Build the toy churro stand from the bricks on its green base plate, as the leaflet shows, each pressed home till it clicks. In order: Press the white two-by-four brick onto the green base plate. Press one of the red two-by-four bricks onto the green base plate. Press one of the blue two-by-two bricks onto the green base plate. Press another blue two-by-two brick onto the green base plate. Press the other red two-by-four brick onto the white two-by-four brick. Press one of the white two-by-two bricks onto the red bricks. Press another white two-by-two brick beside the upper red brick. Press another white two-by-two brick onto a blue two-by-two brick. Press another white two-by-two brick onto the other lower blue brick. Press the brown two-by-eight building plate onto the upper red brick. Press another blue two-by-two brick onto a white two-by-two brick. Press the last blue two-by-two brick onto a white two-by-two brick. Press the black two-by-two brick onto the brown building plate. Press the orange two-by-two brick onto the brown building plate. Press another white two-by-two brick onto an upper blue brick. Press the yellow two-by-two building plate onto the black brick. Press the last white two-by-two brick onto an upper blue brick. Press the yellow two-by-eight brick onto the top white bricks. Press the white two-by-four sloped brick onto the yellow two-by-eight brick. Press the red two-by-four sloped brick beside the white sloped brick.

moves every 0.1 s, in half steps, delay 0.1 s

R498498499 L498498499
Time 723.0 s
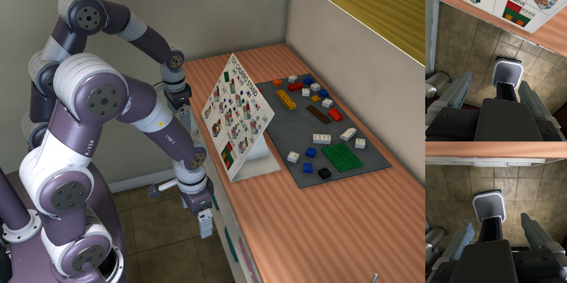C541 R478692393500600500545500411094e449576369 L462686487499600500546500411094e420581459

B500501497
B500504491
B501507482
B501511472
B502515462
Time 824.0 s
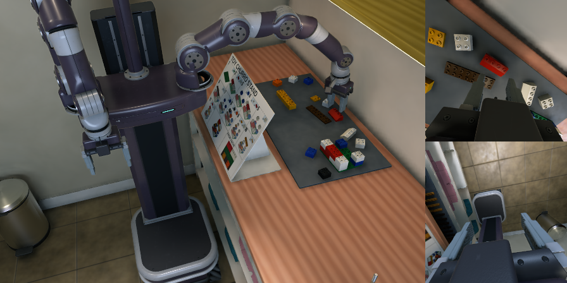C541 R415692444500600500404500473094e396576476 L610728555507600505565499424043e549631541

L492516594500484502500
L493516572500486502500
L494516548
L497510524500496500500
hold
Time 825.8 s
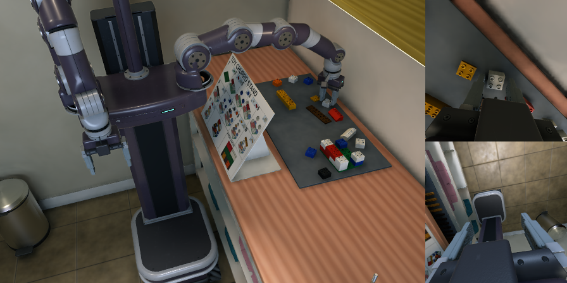C541 R415691444500600500404500473094e396576477 L608739577504600504574500433043e549647554

L498504500
hold
hold
L498498500502500500460
L498498500500500500460
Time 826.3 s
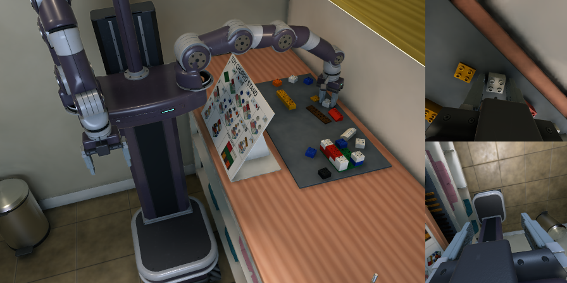C541 R415692444500600500404500473094e396576476 L608741577504600504574500433043e549649554

L498498498500500500460
hold
hold
hold
L498498500500500500469
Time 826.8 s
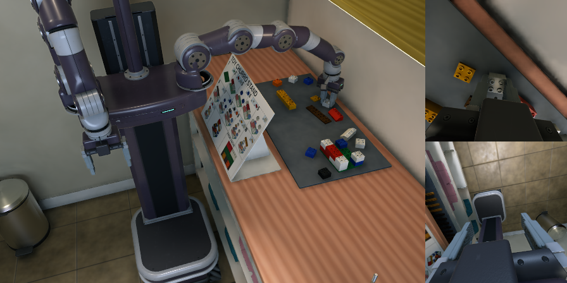C541 R415692444500600500404500473094e396576476 L608741577504600505574500433030e549649554

hold
hold
hold
L496472500
L496448494
L497438470500506500500
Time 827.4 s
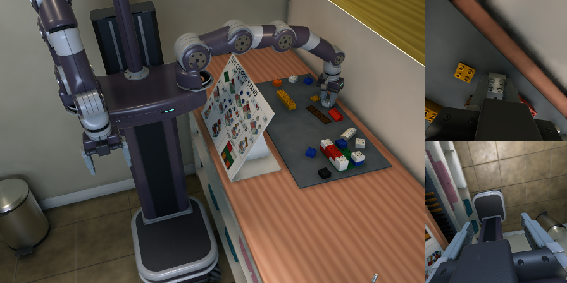C541 R415692444500600500404500473094e396576476 L608739577504600505574500433030e549648554

L493448438500514500500
L494460414500520500500
L496472400500522502500
L496480394498522502500
L496482394498522500500
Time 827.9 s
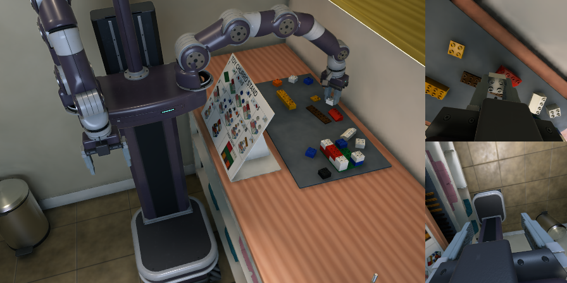C541 R415692444500600500404500473094e396576476 L608728561505600505566500424030e549631545

L494484394498524500500
L494486394500524500500
L494490394500524502500
L494492394498524500500
L494496396498524500500
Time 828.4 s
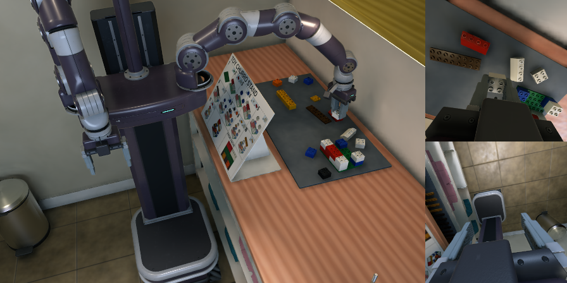C541 R415692444500600500404500473094e396576477 L607724534505600504548501413030e548625529

L494500402498522500500
L497504422498516500500
L496508448498512500500
L497506476
hold
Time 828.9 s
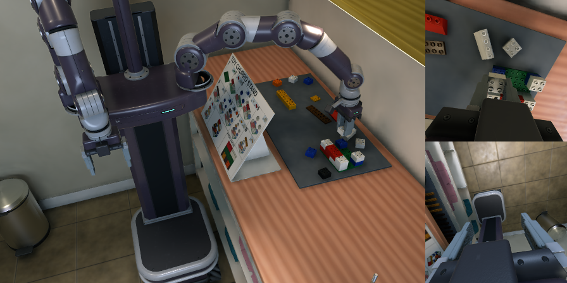C541 R415692443500600500404500473094e396576477 L606725511505600502533500406030e548626517

hold
hold
hold
L498498500
L496510500
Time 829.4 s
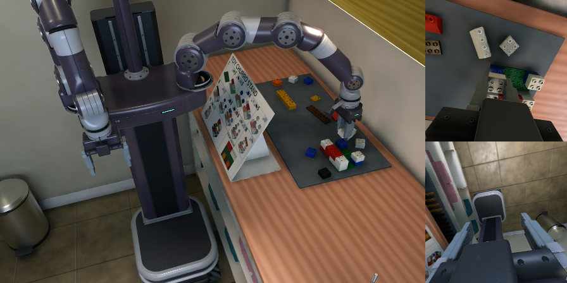C541 R415692443500600500404500473094e396576477 L607726511505600502532500405030e548626517

L494532500
L494540500
L496526500
L498508500
hold
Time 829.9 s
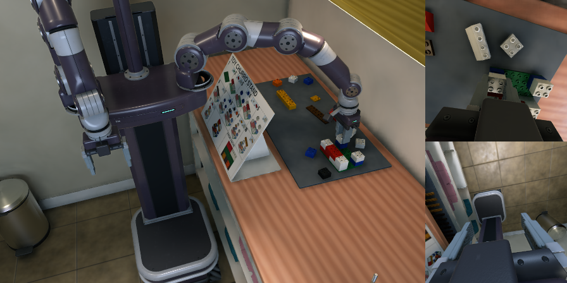C541 R415692443500600500404500473094e396576477 L606733510505600502532500405030e549631516

hold
hold
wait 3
L496498502
hold
hold
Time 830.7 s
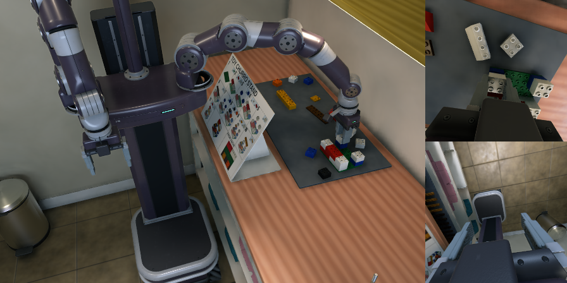C541 R415692443500600500404500473094e396576476 L606733510505600502532500405030e549631516

L498496502
hold
hold
hold
L500498500
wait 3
L496502502
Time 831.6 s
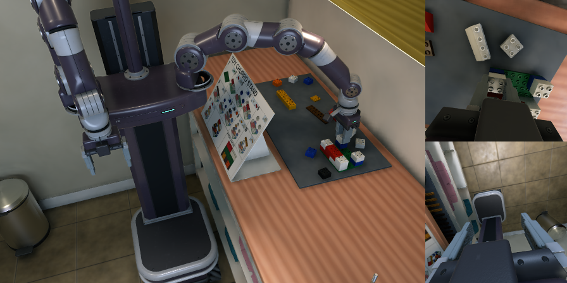C541 R415692443500600500404500473094e396576476 L606733511505600502532500405030e549631517

L496506502
L498512500
L498514500
L498520500
L498524500500500502500
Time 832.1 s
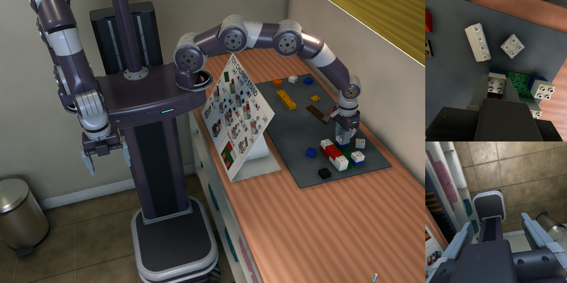C541 R414692444500600500404500473094e396576476 L606734511506600502532500405030e550633516

L498520500
L498518500
L498510500
L498502500
L498500500
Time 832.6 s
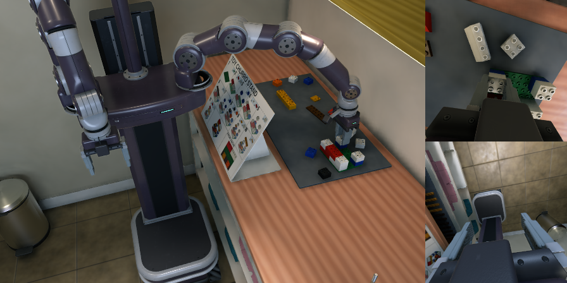C541 R414692444500600500404500473094e396576476 L606734511505600502532500405030e550634516

hold
hold
L498496500
hold
hold
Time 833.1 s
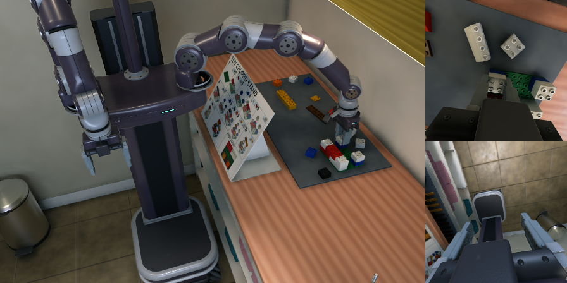C541 R415692443500600500404500473094e396576477 L606734511505600502532500405030e550633516

hold
hold
L496496500500500500513
hold
hold
L498498502
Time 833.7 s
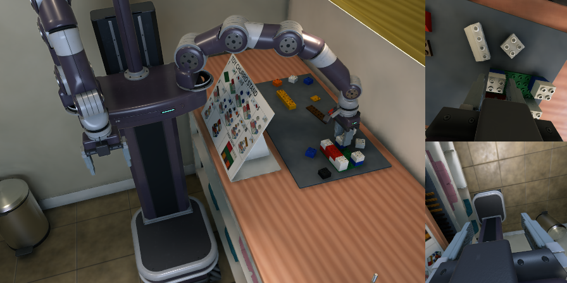C541 R415692443500600500404500473094e396576477 L606734510505600502532500405043e550633516

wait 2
L498476500
L496454504500502498500
L493454518500514500500
L489468534500528502500
L490480546502536502500
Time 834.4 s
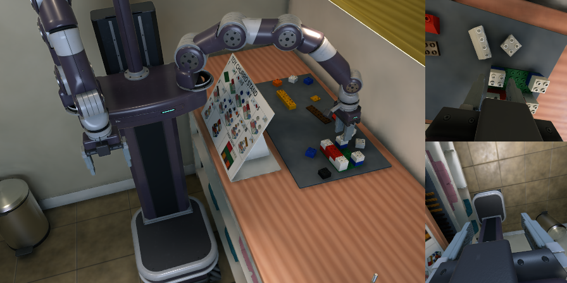C541 R415692443500600500404500473094e396576476 L606728512505600502529500404043e548627517

L492486548502538500500
L488492549502538502500
L488494547500538502500
L488496549500538502500
L490498548502538500500
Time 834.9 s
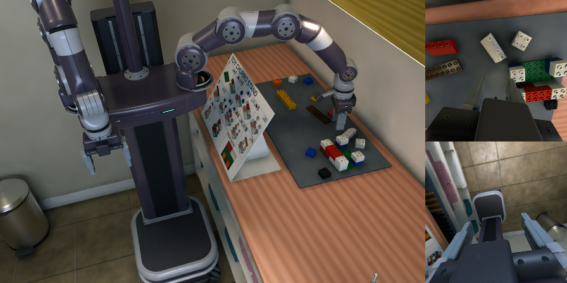C541 R415692443500600500404500473094e396576476 L603725524504600501495501400043e547623525

L488502549502538500500
L488504547502538502500
L488506547502538502500
L490506546502538502500
L488506549500538500500
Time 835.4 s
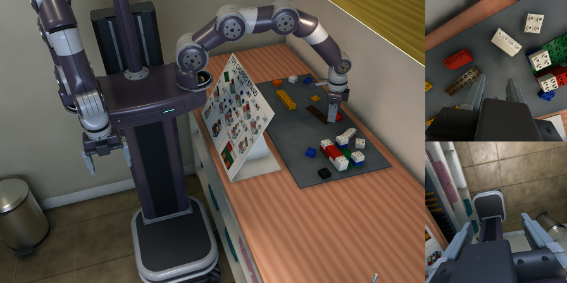C541 R415692444500600500404500473094e396576476 L601726536503600500461501408043e547622532

L488506547500538500500
L488508547502536502500
L490510546502536502500
L490510548502538500500
L488512549502538500500
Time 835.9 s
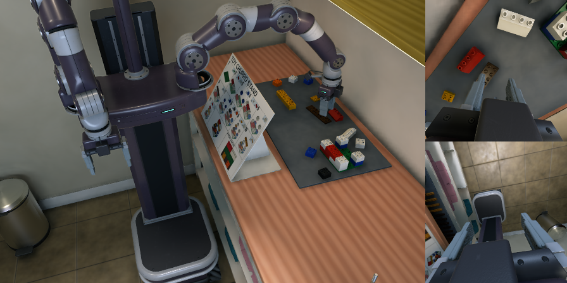C541 R415692444500600500404500473094e396576476 L598728548501600499433500426043e547624539

L488514547502538502500
L490516542502536502500
L491516534502528500500
L493514524500520500500
L494508512
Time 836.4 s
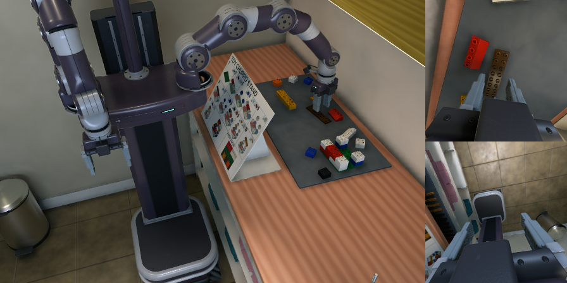C541 R415691444500600500404500473094e396576476 L596733559500600500413500451043e546628546

hold
L498498500
hold
L498500500
L496512496
L496524494
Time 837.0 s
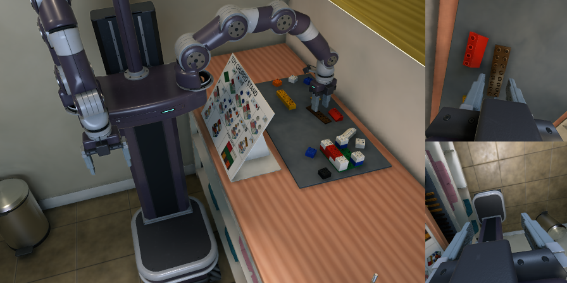C541 R415692444500600500404500473094e396576476 L596734561500600500411500455043e546629547

L496536496
L496538498
L496526500
L498508500
hold
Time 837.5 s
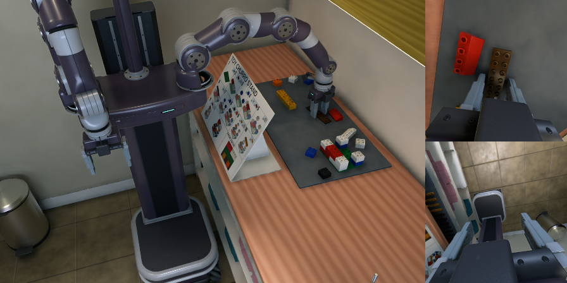C541 R415692444500600500404500473094e396576477 L595742560500600500411500455043e548635547

hold
hold
L498498500502500500460
L498498500502500500460
L498498500500500500465
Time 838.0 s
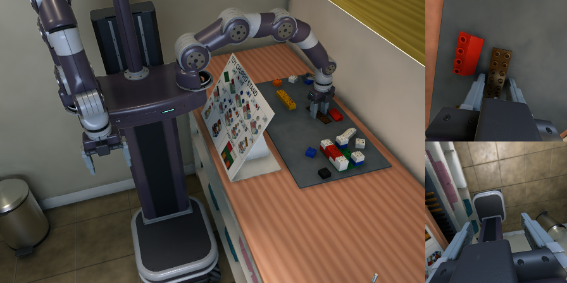C541 R415692444500600500404500473094e396576476 L595742561500600500411500455035e548636547

hold
hold
hold
L498472498
L498448494
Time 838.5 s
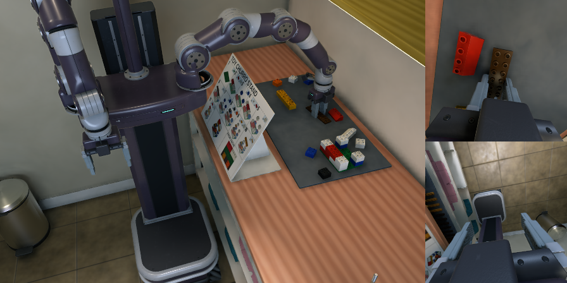C541 R415692444500600500404500473094e396576476 L595742561500600500411500455031e548636547

L499438468500502500500
L498444440500504500500
L497454416500506500500
L496464402500506500500
L496470396498506502500
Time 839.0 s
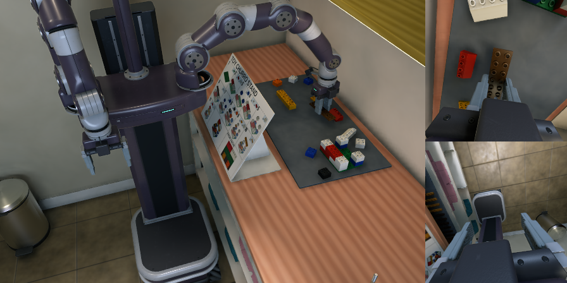C541 R415692444500600500404500473094e396576476 L595729547501600501409501458031e546623540

L496474396498506502500
L496482398498506500500
L496490396498506500500
L496496394498506500500
L498500394500506500500
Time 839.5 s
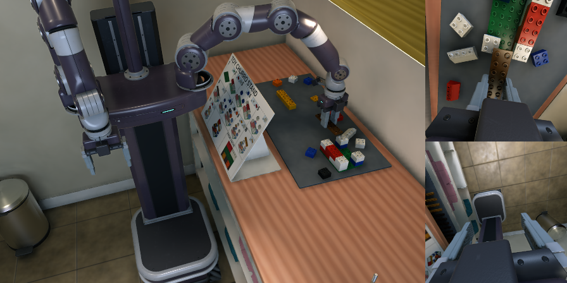C541 R415692444500600500404500473094e396576477 L595724520500600501407500463031e545618524

L498506396500508500500
L496508402498506500500
L495514424498504500500
L498514450498504498500
L497508476
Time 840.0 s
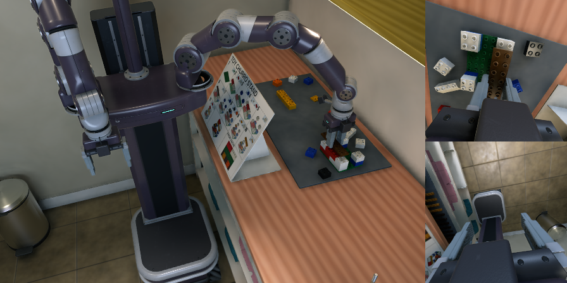C541 R415692443500600500404500473094e396576477 L595727496500600501405500467031e544622509

L498500494
hold
hold
L498502500
L500504500
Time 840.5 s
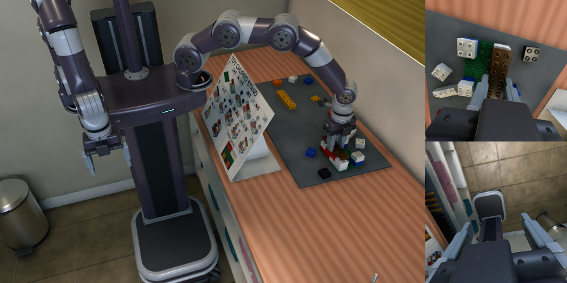C541 R415692443500600500404500473094e396576477 L595728494500600500405500468031e544624507

L500504500
L498504502
hold
hold
hold
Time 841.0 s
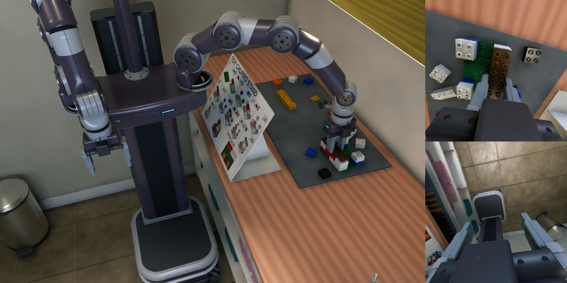C541 R415692443500600500404500473094e396576477 L595729494500600500405500468031e545625507

L498500500
L496502500
L496504502
L498504502
L498502502500498502500
L498502502
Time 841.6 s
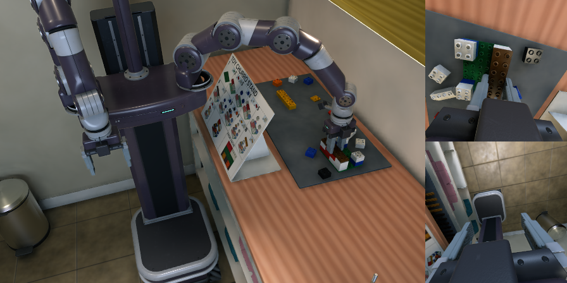C541 R415692443500600500404500473094e396576476 L595730494500600500405500468031e545626507

L498502502500498500500
L496502502
L496502502500500500500
L496502500500502500500
hold
L498502500
L498506500
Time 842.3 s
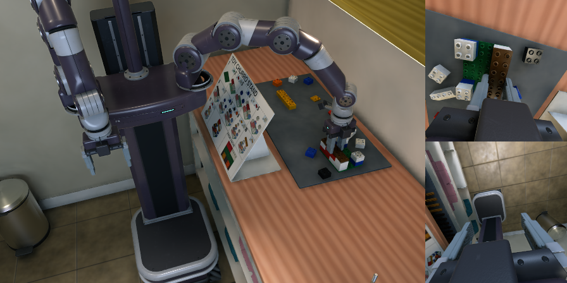C541 R415692443500600500404500473094e396576476 L595730494500600500405500468031e545626507

L498508502
L496510502500500500500
hold
hold
L498502500
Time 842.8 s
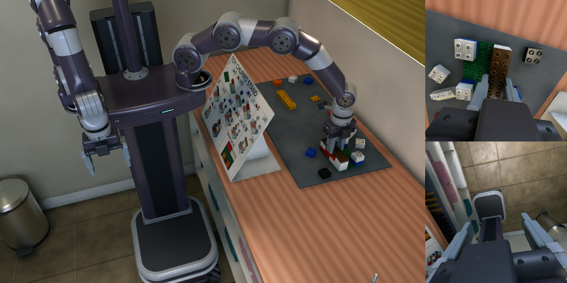C541 R415692443500600500404500473094e396576476 L595730494500600500405501468031e545626507

L498496500
hold
L500500502500498500500
L498500502
L496500502
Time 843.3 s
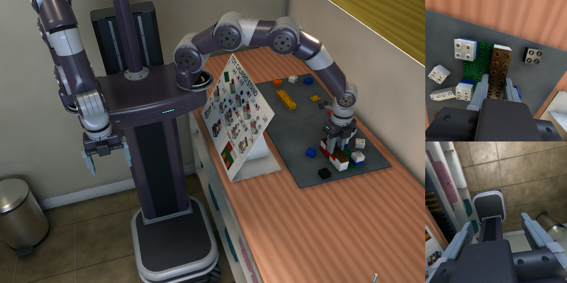C541 R415692443500600500404500473094e396576477 L595730494500600500405500467031e545626507

L494500502500502500500
L494500500
L496500500500502500500
hold
hold
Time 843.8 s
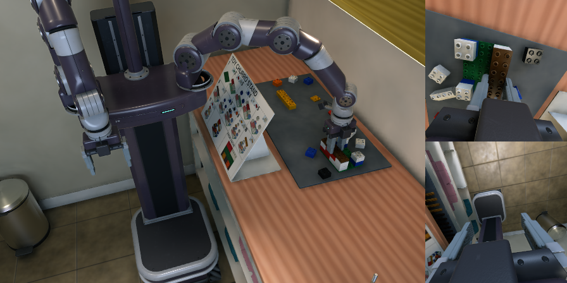C541 R415692443500600500404500473094e396576477 L595730494500600500405500468031e545626507

L498502502500500500500
L498508502
L498514502
L498520502
L496524502
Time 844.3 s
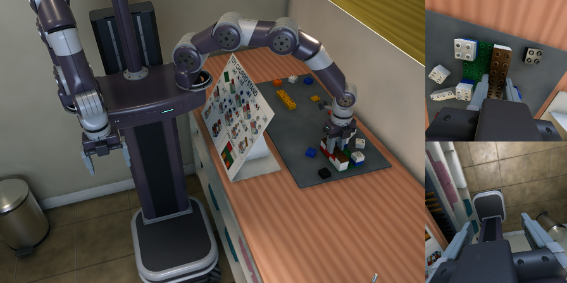C541 R414692444500600500404500473094e396576476 L595730494500600501405501468031e545627507

hold
hold
L496516502
L496510502
L496508502
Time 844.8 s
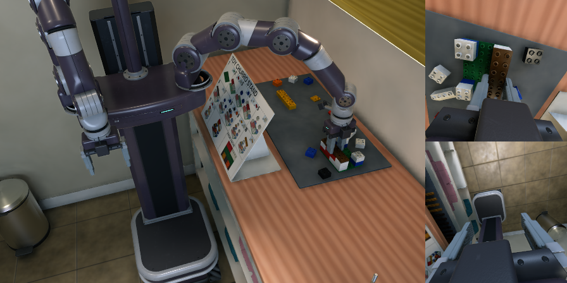C541 R414692444500600500404500473094e396576476 L595730494501600501405501468031e545627507

hold
hold
L498502500
L498496500
L498498502
L498500504500498500500
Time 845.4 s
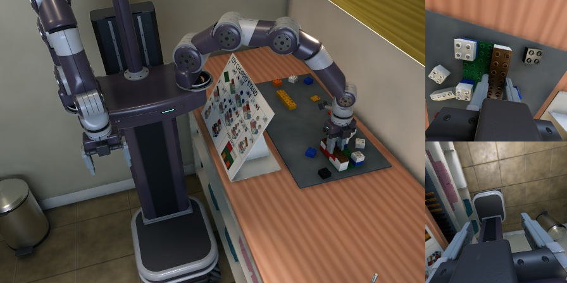C541 R415692443500600500404500473094e396576477 L595730494500600500405500468031e545626507

L496500502
hold
L496500498500502500500
L496500498500504500500
L498500498
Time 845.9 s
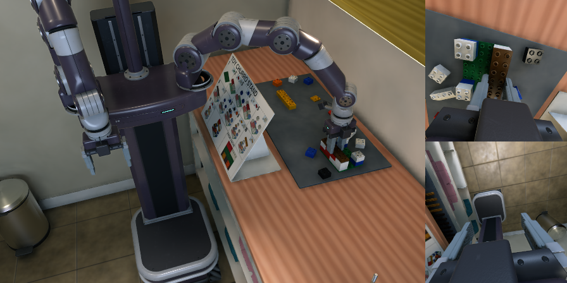C541 R415692444500600500404500473094e396576477 L595730494500600500405501468031e545626507

hold
L500500500500500500500
L500500502500498500500
hold
L498502502
L496508500500500500500
L496516500
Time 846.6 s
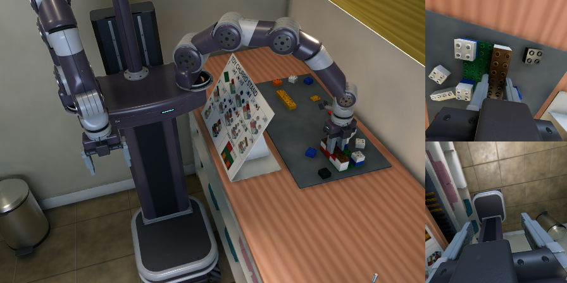C541 R415692443500600500404500473094e396576477 L595730494500600500405500468031e545626507

L496522500
L496526500
L496528500
L496526500
L496518500
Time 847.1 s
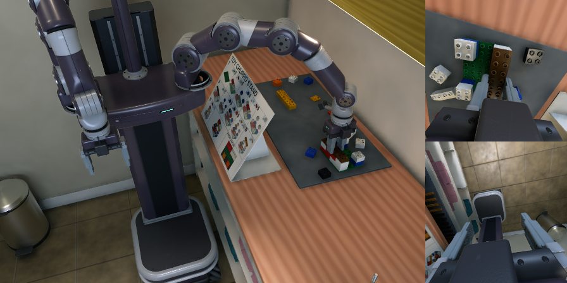C541 R414692444500600500404500473094e396576476 L595730494501600501405501468031e545627507

L496510500
L496508500
hold
hold
L498502500
L498496500
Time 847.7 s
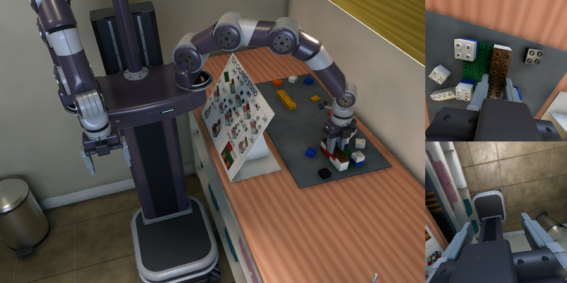C541 R415692444500600500404500473094e396576477 L595730494501600501405501468031e545626507

L496498502500498502500
L494500502
L496500500
L496500498
L498500498500502500500
